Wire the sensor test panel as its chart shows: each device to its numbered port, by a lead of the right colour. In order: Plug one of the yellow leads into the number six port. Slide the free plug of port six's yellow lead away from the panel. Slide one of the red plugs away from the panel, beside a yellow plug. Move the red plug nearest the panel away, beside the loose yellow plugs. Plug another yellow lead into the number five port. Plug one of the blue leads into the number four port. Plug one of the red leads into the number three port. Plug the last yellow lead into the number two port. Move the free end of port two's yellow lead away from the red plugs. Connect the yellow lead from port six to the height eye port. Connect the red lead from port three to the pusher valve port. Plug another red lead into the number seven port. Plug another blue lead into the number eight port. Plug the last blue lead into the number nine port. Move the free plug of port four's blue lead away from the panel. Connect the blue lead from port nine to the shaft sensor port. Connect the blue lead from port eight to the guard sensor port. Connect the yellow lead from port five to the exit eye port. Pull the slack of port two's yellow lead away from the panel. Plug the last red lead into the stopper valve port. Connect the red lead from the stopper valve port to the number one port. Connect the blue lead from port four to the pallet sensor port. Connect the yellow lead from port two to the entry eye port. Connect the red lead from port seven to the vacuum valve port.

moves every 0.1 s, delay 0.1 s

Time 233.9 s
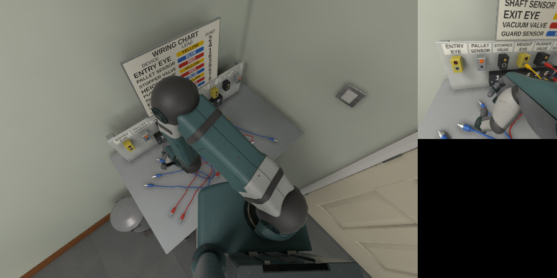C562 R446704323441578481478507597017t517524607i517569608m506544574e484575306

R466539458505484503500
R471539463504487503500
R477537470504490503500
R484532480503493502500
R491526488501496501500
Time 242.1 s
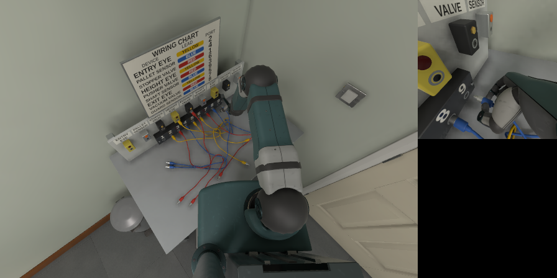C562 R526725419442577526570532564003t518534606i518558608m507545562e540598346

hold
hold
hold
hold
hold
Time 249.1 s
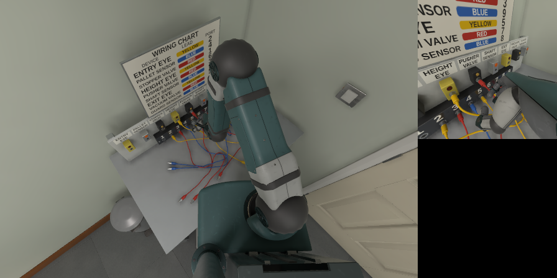C562 R483696369436576513531510595013t517527606i517567608m506544574e514567326

R460527453506484501500
R462534455506484501500
R465539458505485502500
R467543461505486502500
R472543467504488502500
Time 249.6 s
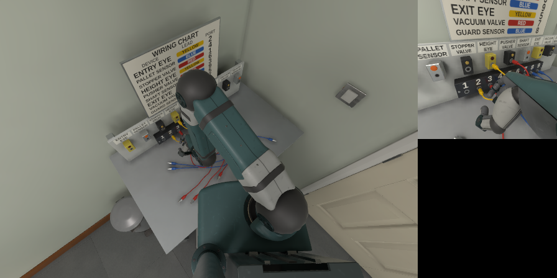C562 R464710345433574502502500600013t517527606i517567608m506544574e494586323

R479541474503491501500
R486535482502494501500
R492527490501496501500
R497517495
R499507498
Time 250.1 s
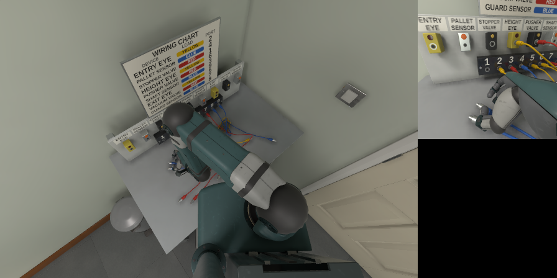C562 R454728333432573496488495599013t517527606i517567608m506544574e483609319

hold
hold
R500501501
R500505503
R500509505500501500500
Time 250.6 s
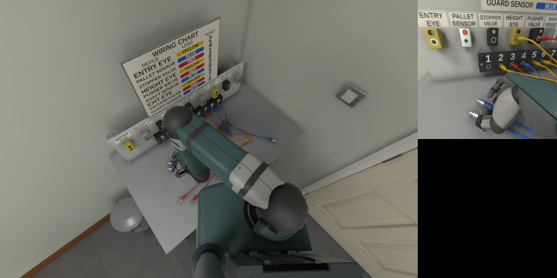C562 R454732333432573495487494599013t517527606i517567608m506544574e482611319

R500511506
R500511506500501499500
R500510508500501499500
R499510511500502500500t496499502
R498511514500502500500t494499502
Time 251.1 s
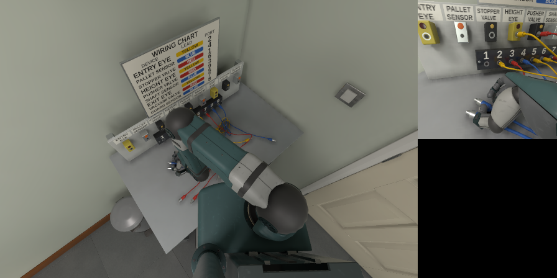C562 R453735336432573496489495599012t522528605i517567608m506544574e482614321

R498511515501502500500t493499503
R499511516t492499503
R500511516502502500500t491499502
R501511512t490499502
hold
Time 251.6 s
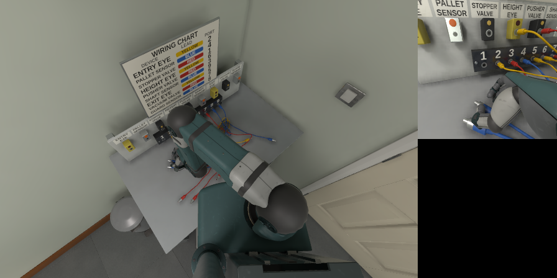C562 R451736341432573497493498600014t524526607i517567608m506544574e484613322

Rt488501500
Rt487501499
Rt486502499
Rt485502499
R505509505t485502499
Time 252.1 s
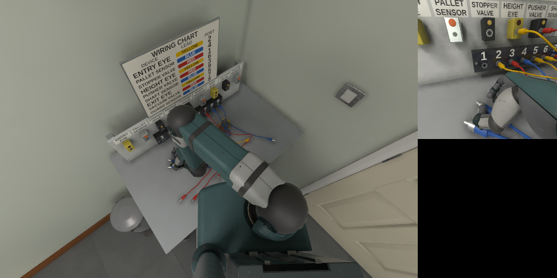C562 R450735341432573496492498600014t522527607i517567608m506544574e483612322

R504505504503500500500t485502499
R504500502t485502499
R505495500t486501499
R505493498
R503492498504499501500t501498500
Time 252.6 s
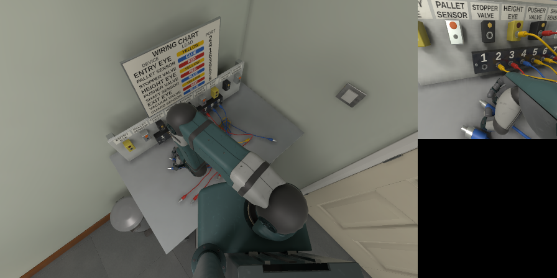C562 R452733340432573496492498600011t507529606i517567608m506544574e485610321

R502494498t509498501
Rt510498501
Rt507499500
hold
hold
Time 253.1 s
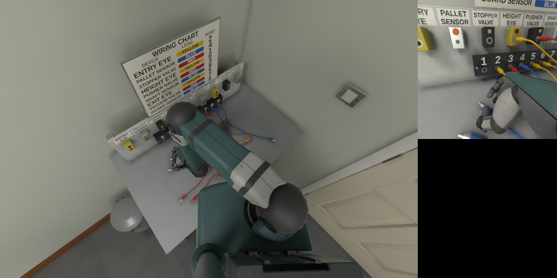C562 R453731340432573498491495599013t516527606i517567608m506544574e485609321

hold
hold
R501492501
R503483503
R510479508500503500500
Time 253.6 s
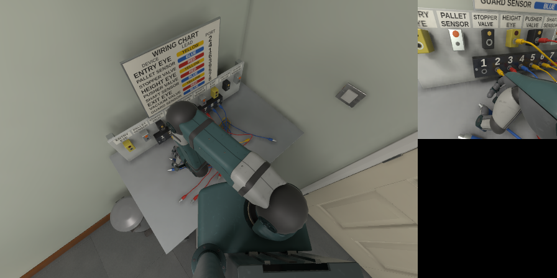C562 R453729340432573498492495600013t517527606i517567608m506544574e485608321

R518479514500505500500
R526481521500508500500
R533483526500510500500
R536485529500511500500
R536487529500511500500
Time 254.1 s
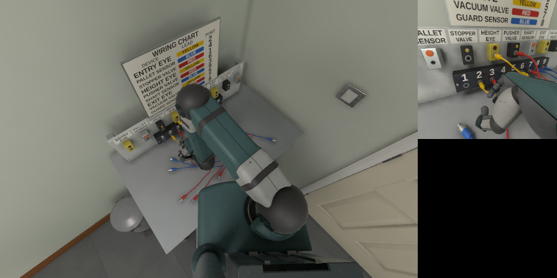C562 R466719350432573507505495600013t517527606i517567608m506544574e493597327

R532489525500510500500
R525490520500508500500
R515494512
hold
hold
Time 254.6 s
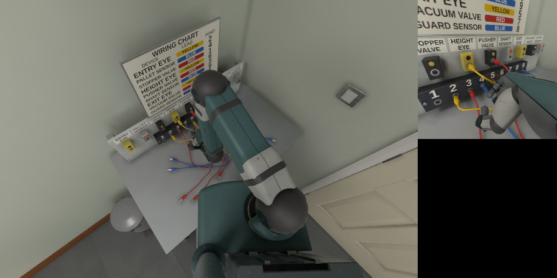C562 R478714361434573516518495598013t517527606i517567608m506544574e504591333

hold
hold
hold
hold
R500500500500500500500
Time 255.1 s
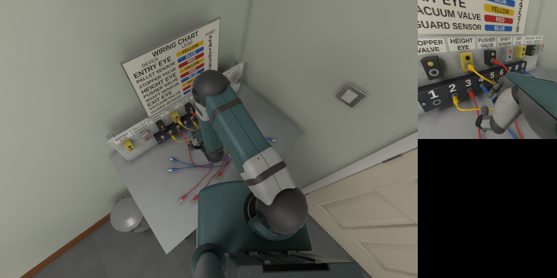C562 R478714361434573516518495598013t517527606i517567608m506544574e504591333

hold
hold
R495487495500498500500
R490473489500496499500
R484466482500494499500
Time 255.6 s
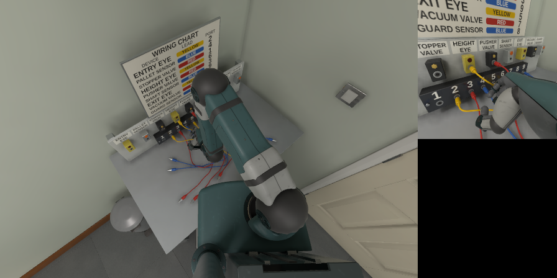C562 R477712360434573516517495598013t517527606i517567608m506544574e504589332

R478466477500491498500
R473476472500489498500
R470491469500488498500
R471513470499489498500
R473531473499490498500
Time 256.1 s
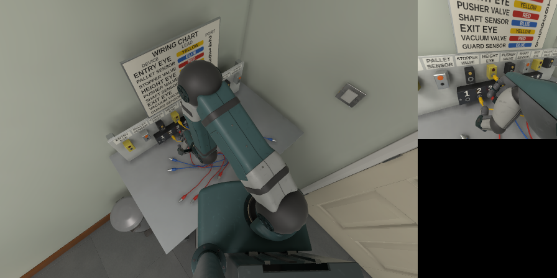C562 R464699346435576504499494600013t517527606i517567608m506544574e498575321

R478544478500491499500
R484550482500493499500
R489548487500496499500
R493542492500497500500
R496533495
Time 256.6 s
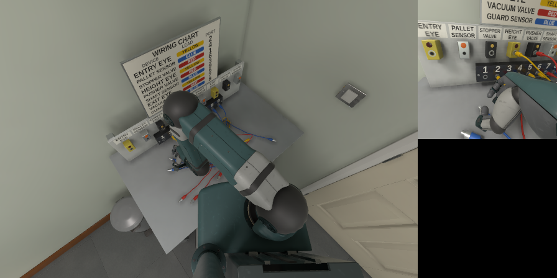C562 R455723336437578495486495599013t517527606i517567608m506544574e486596320

R499524498
R500512499
hold
hold
R501504507500501499500
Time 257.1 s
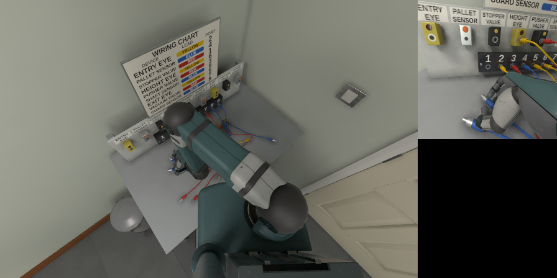C562 R454731335437577495485495599013t517527606i517567608m506544574e483607320

R501508513500502499500
R501511513500502500500
R501512511500502500500
R501511508
R500509505
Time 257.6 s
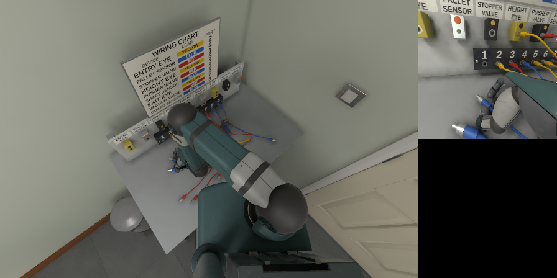C562 R454736340437578497488495599013t517527606i517567608m506544574e485611322

R500505503
R501503502t499500501
hold
hold
Rt497500502
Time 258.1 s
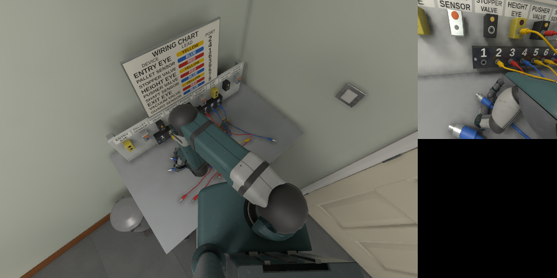C562 R454738341437578497489495599013t519527606i517567608m506544574e485613323

Rt497502501i500498500
R500502501t498505501i500495500
R500501501i501495500
Ri501495500
Ri501495500
Rt498497500i500499500
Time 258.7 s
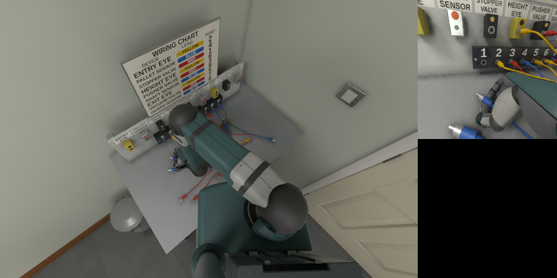C562 R454738341437578497489495599007t519531606i518562608m506543574e485612323

Rt499501499i500497498m500500499
Rt499506497i501494496m500500497
R501500500t499508496i501492495m500500497
R500498500i501493496m500500497
R500496499t500509497i502491496m500500497
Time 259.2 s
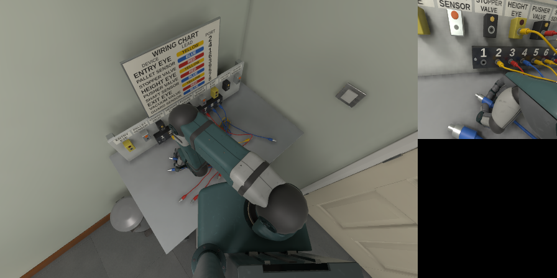C562 R454738341437578497489495599004t519532605i518559607m506544572e486613323

R501491495501499499500t500505499i501494498m500500497
R502485490501497498500m500500497
R504483480501495496500t501502499i501495498m500500497
R505485471501492494500t501502499i501496498m500500497
R506490464502489493500m500500497
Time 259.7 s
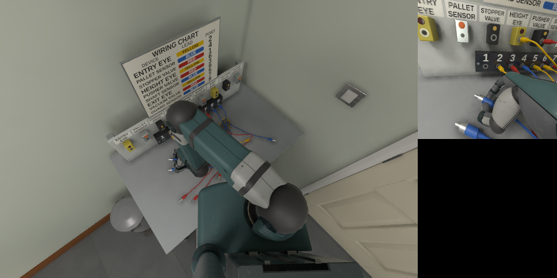C562 R456732337440580495484494599003t518534605i518559608m506544567e485607321

R506496461502488493500t500503499i500494497m500500497
R507503460502487493500t500504498i501493496m500501498
R506507461502487493500m500501498
R505510467501489494500i501494497
R504513475501492496500t501502500i501496498
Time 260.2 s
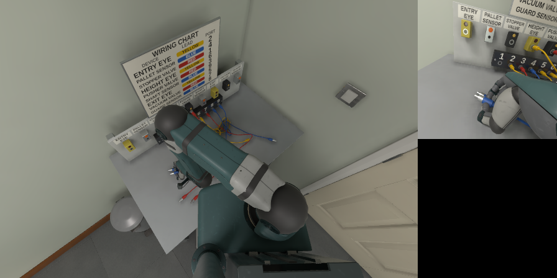C562 R460731319452587488465494593003t518534605i518559608m506545563e478604313

R502514484501494497500
R501513491
R500508496
R500503498500499500500
Rt500504498i500494498
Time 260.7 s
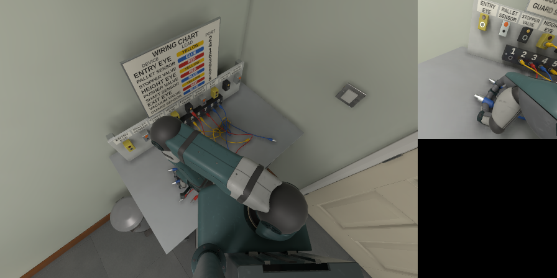C562 R462738309459590484454495589004t519533606i519559608m506545562e475610309

hold
hold
Rt500502499i500497499
Rt500501500i500499499
Rt500498500i500502499
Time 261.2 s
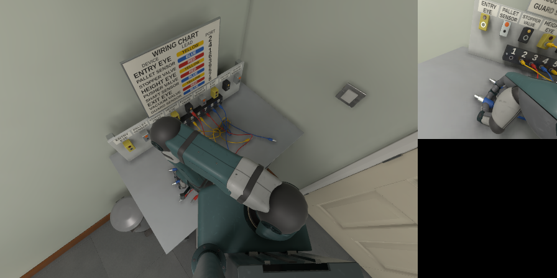C562 R461738309459590484453494588003t519533606i518558608m506545562e475610309

Rt500496501i500503499
Rt499492500i499508499m500499502
Rt499490501i499510500m500499506
Rt498490501i499507500m500499508
Rt498492500m500499507
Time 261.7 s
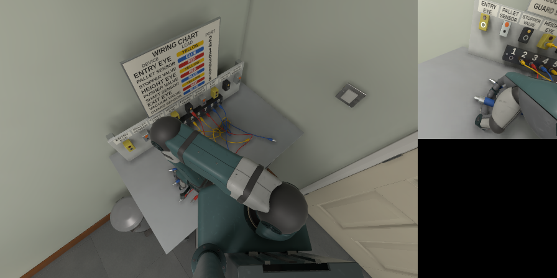C562 R461738309459590484453494588014t518526606i517567607m506544565e475610309

Rm500500505
Rt498497500m500500504
Rt499498500
R501501500500500500500t499499500
Rt499500500
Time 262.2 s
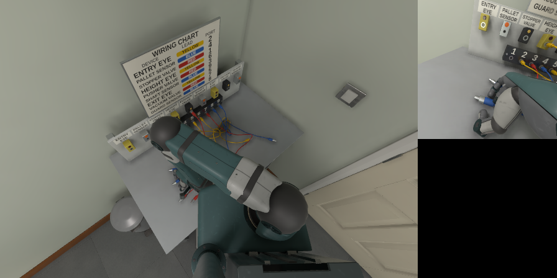C562 R461737309459590484453495588022t517520606i517570607m506543573e475610309

Rt500501500m500501501
R500501500t500502500
hold
Rt499502500m500500501
hold
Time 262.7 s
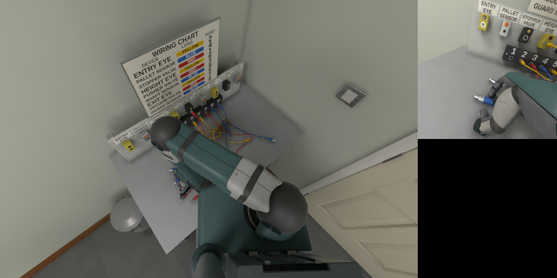C562 R461738309459590484453495588021t517521606i517570607m506544574e475610309

R500501500t499502501
hold
R500499500t500505501i501496501
R500493500i500496500
R499488502500501501500t500501500i500499500m500500499
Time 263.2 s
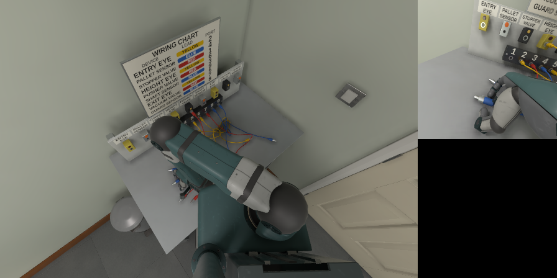C562 R461737309459590484453495588016t517525607i517568608m506544575e475609309

R498485506499503502500t500503498i500497498m500500498
R496485511498506504500t500499500i500499500m500500499
R494489517497509507500t500502499i501495499m500500499
R493495521497510509500t500499500i500500501m500500501
R492500523497511510500t501501500
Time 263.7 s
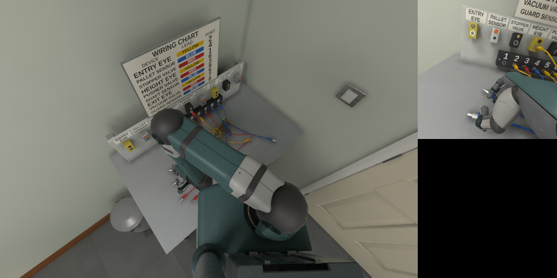C562 R459730314451586486463494593011t517528606i518564607m506544573e477604311

R493503523497510509500t500500501
R494504519498508508500i500501500
R496504514498506506500
hold
R501501502
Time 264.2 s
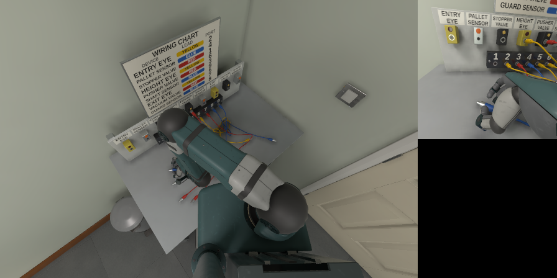C562 R455731324438578490478495597012t517528607i518566608m506544574e479608315

hold
hold
R502504503500501500500
R503508506
R503511505500501500500
R502512503500501500500
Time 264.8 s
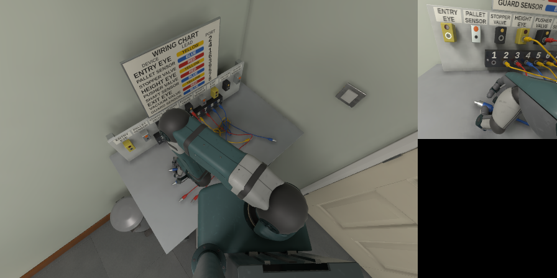C562 R456733325438578491479495598012t517528607i518566608m506544574e480610316

R502511502
R501509501
hold
R500503500
hold
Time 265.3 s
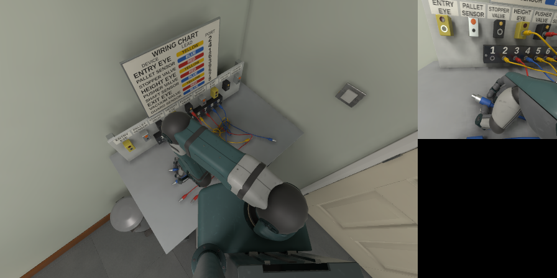C562 R456738326437578492480495598011t518528606i518566608m506544574e480615317

hold
hold
Rt498504501i500495500
R500501501t499504501
Ri500495500
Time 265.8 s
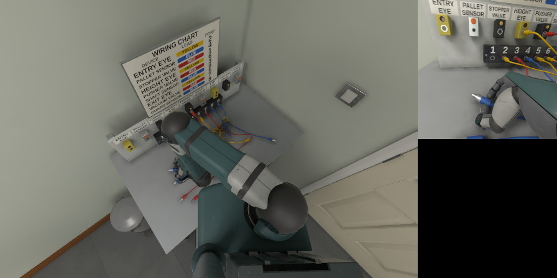C562 R456738326438578491480495598009t519530606i518563608m506544574e480615317

R500501501t499498500i501495500
Ri501495500
Rt499498500i500500499
Rt499503499i500498498m500500499
R500500499t500507498i501495497m500500497
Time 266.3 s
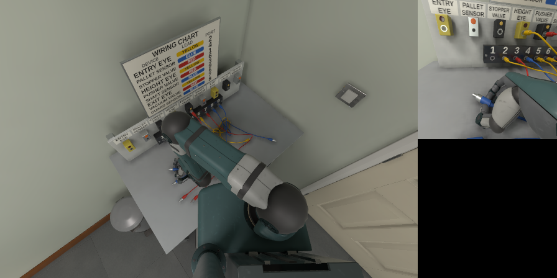C562 R456738326438578492480495598006t519530605i519558608m506544574e481615317

R500495500t500509497i502491496
R500490500t500506498i501493497m500500497
R501487500t500504499i501495498m500500497
R500486500t500503499i500496498m500500497
R500490500m500500497
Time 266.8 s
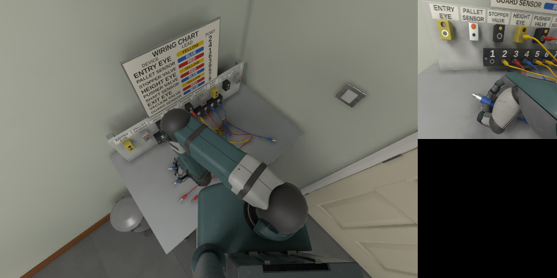C562 R456733326438578492480495598003t518533606i519558608m506544569e481611317

Rm500500497
Rm500500497
hold
Rm500500497
hold
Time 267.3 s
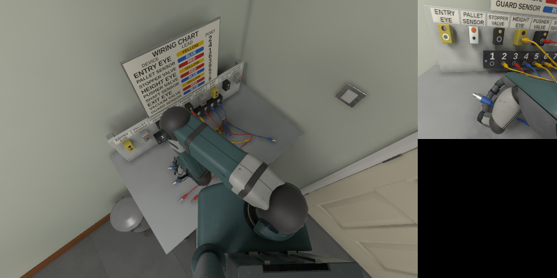C562 R456732326438578492480495598003t518533606i518558608m506544565e481609317

hold
hold
R507491502498503500500
R515480504495506499500
R522472507493509498500
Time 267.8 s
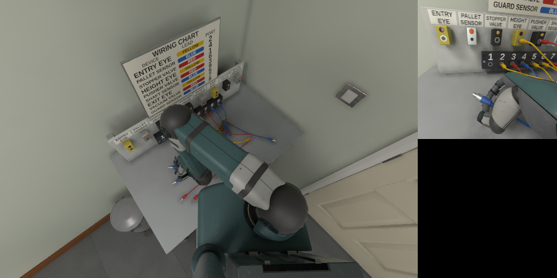C562 R458729327438578492483497598003t518533606i518558608m506544563e482607318

R527469509492511498500i501495498m500501499
R531468513491513498500t500504497i501494497
R535469516490516498500t500505497i501493497
R538472520490518499500t501506497i502492496
R539475524490518499500t501507497i502491496
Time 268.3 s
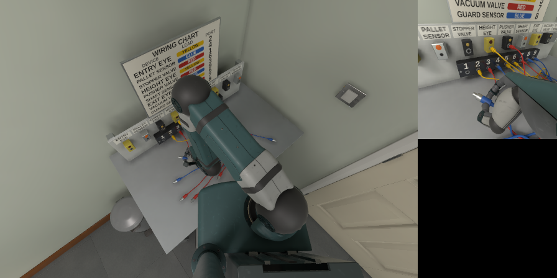C562 R474713333438578493507514599003t518534606i518558608m506545562e493586323

R538478527491518499500t501508496i502490495
R536481530491518499500
R535484533492518500500
R535486535493518500500
R534488536493517500500
